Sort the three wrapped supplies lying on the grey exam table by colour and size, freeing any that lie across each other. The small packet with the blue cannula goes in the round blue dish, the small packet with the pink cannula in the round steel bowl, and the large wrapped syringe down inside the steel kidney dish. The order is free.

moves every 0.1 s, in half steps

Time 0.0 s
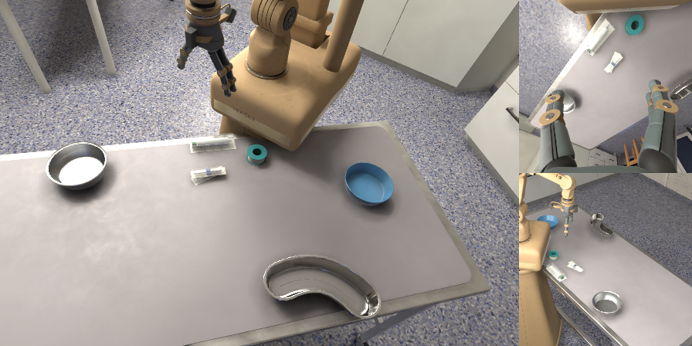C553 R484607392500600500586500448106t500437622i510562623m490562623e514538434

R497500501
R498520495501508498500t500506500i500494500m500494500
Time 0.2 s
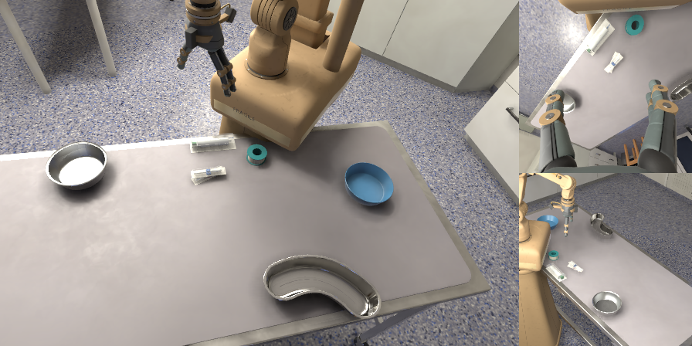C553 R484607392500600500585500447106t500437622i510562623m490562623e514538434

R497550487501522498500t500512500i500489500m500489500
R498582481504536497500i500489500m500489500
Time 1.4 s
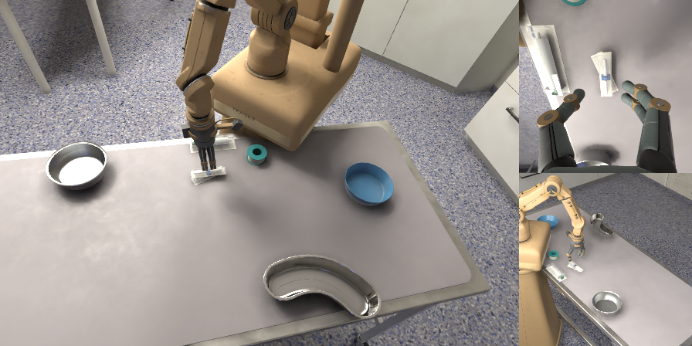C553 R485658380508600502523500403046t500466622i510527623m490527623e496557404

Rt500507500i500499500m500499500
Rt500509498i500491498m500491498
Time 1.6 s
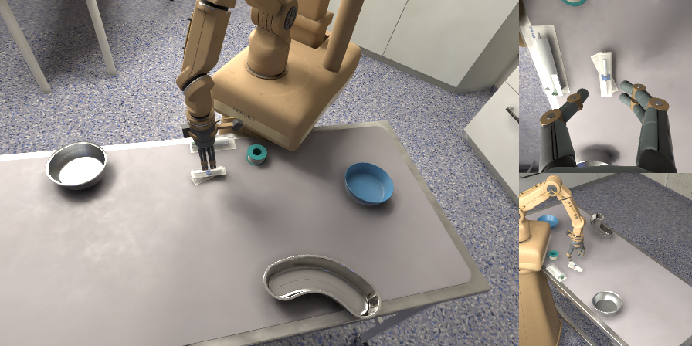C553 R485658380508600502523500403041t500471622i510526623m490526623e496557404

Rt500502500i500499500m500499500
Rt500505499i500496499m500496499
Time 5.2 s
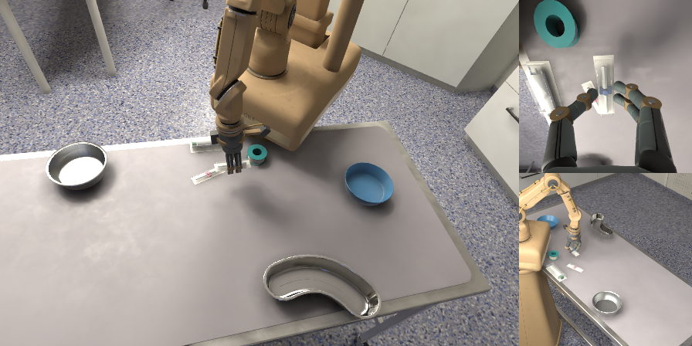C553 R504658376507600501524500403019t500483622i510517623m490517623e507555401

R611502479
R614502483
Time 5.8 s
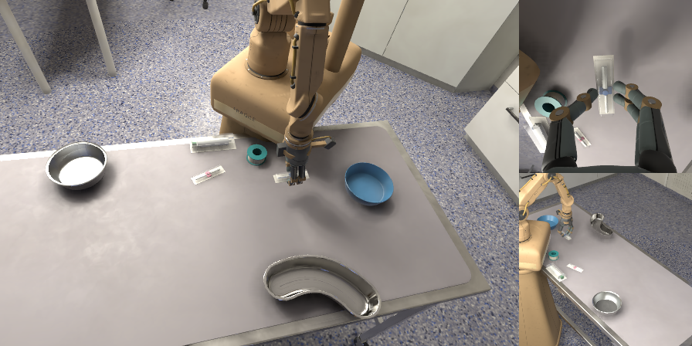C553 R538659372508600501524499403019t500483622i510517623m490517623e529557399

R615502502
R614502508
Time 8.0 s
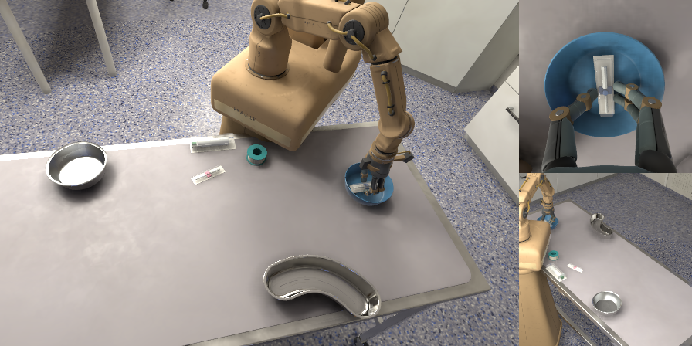C553 R592672378509600500523498403019t500483622i510517623m490517623e559578404

hold
hold
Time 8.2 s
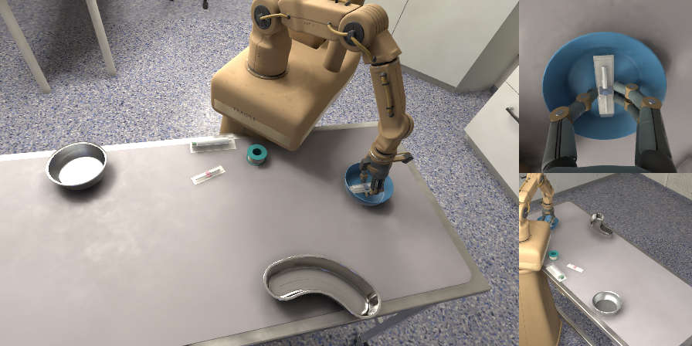C553 R592673378509600500523498403019t500483622i510517623m490517623e559578404

Rt500508497i500493498m500493498
R497498501t500503499i500498499m500498499
R497496501t500499500i500501500m500501500
Rt500499500
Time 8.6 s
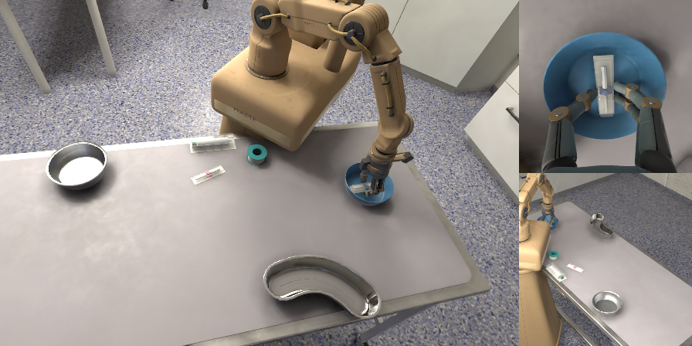C553 R592673378509600500523498403021t500482622i510517623m490518623e559578404

R496498498t500498500i500502500m500502500
R496492498t500498500i500503500m500502500
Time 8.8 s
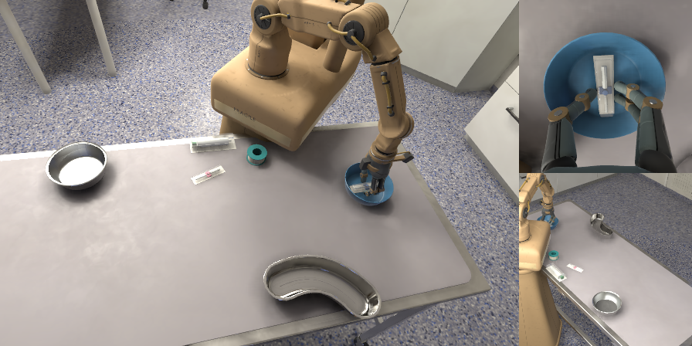C553 R592672378509600500523498403023t500481622i510518623m490518623e559578404

R497470501t500494500i500506500m500506500
R491446500m500505500
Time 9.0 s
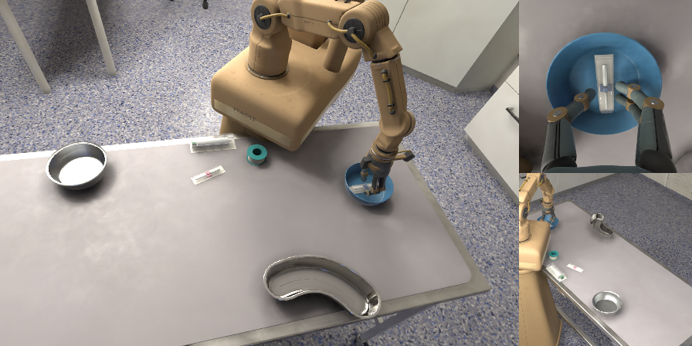C553 R592670378509600500523498403027t500479622i510520623m490520623e558576404

R467432495500498500500
R436434488501494498500
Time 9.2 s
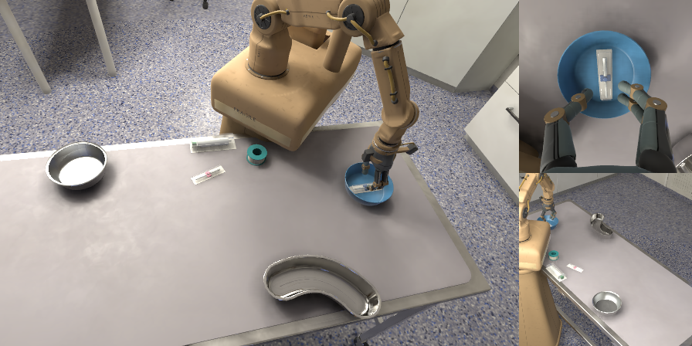C553 R591664377509600499523497403032t500476622i510523623m490523623e556569405

R409456486501492498500
R392482484502490501500
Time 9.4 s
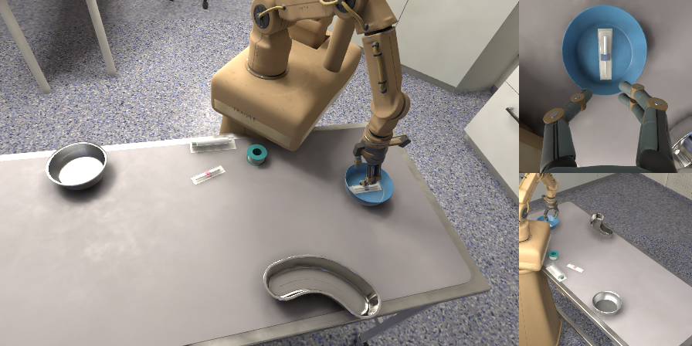C553 R580657375511599500526497404034t500475622i510524623m490524623e549563404

R386496483501488503500
R384502482500488500500
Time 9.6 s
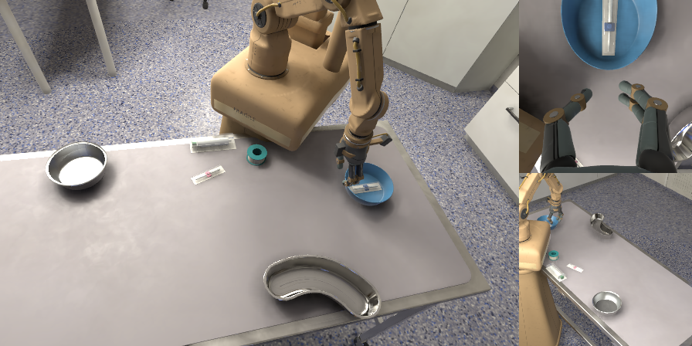C553 R568656374511599501531497405034t500475622i510524623m490524623e543559403

R384504487500488500500
R384506491501488503500
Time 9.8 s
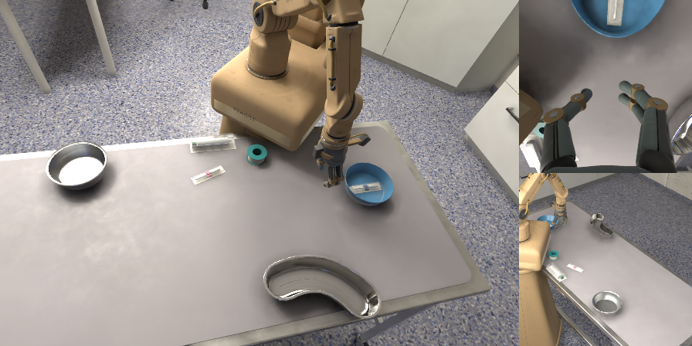C553 R556657372512599501535497406034t500475622i510524623m490524623e536557401

R383506497501488503500
R381504501501490503500
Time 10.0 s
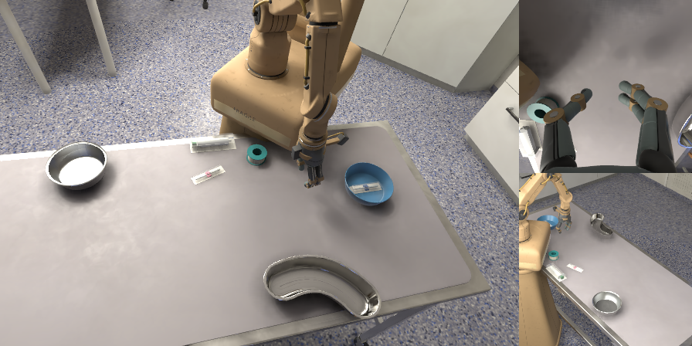C553 R547657371512599502538497407034t500475622i510524623m490524623e529557399

R383504506501490503500
R383506511501490503500
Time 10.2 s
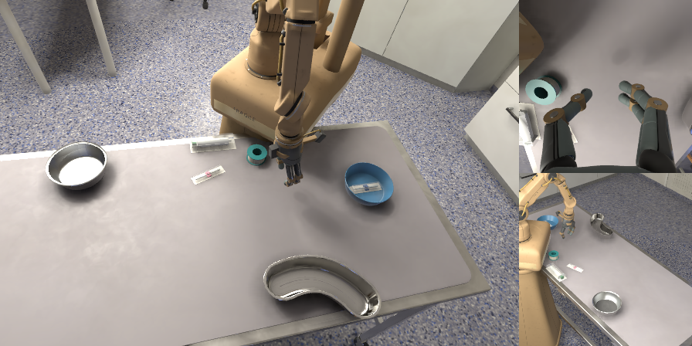C553 R531657372512599502542497409034t500475622i510524623m490524623e522556399

R383506515501490503500
R384504518499488502500
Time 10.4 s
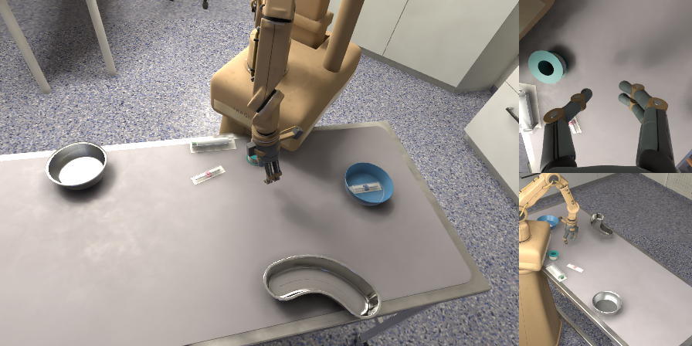C553 R521658373512599503544497410034t500475622i510524623m490524623e514556399

R386504522502488501500
R388506522502490501500
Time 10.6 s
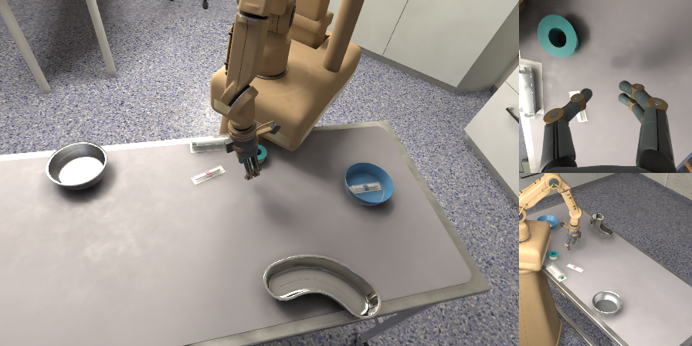C553 R509658375512599503548496413035t500475622i510524623m490524623e506556400

R399506519501492503500
R413508517501492503500
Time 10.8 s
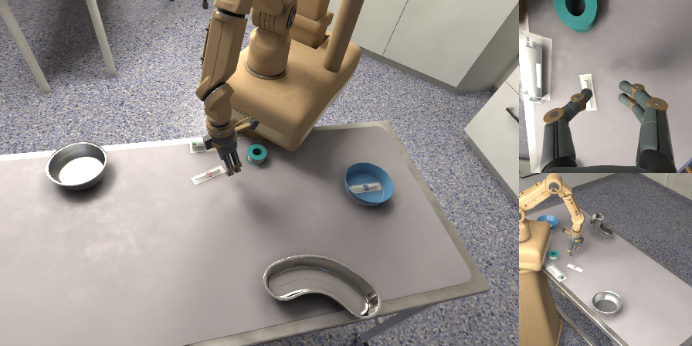C553 R495659377513599504552496414035t500475622i510524623m490524623e500558401

R433512513501494503500
R451514509501496503500
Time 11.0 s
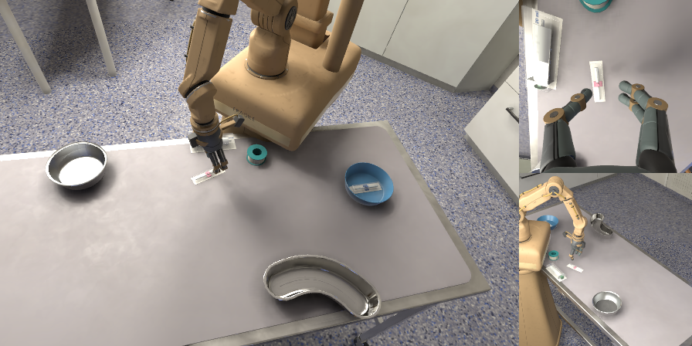C553 R488660379513599504554497416035t500475622i510524623m490524623e495559402

R473508504
R490504502
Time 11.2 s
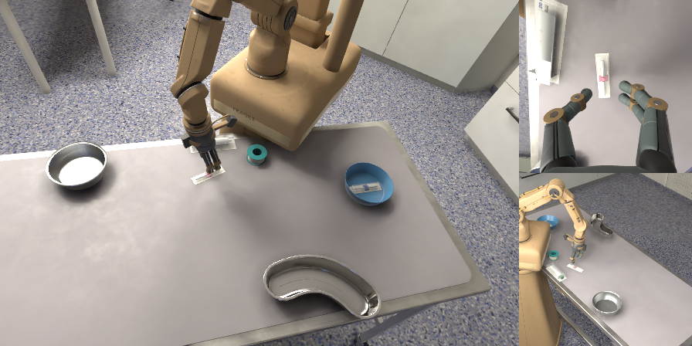C553 R485661379512599505555497416035t500475622i510524623m490524623e494561402

hold
R497500501
